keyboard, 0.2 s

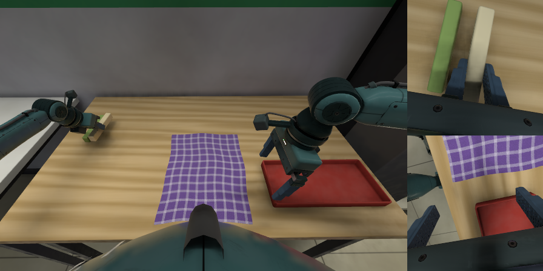R 165 363 228, -19 98 -1, 0 1 100, 110. L -430 476 514, 5 83 56, 100 -1 -8, 23. Base. Head 0 46. Camera 1333, 0 72 70, 100 0 0

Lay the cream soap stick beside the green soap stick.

L> a4 f17 w12 x23
